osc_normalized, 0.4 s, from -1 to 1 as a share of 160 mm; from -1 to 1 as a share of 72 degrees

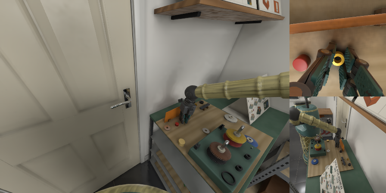R 689 73 32, 0 1 -100, 64 -77 0, 18. Camera 125 47 562, 70 45 -56, 54 -84 0

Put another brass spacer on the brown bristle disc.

[-0.132, -0.133, 0.279, 0.000, 0.000, 0.000, 1.00]
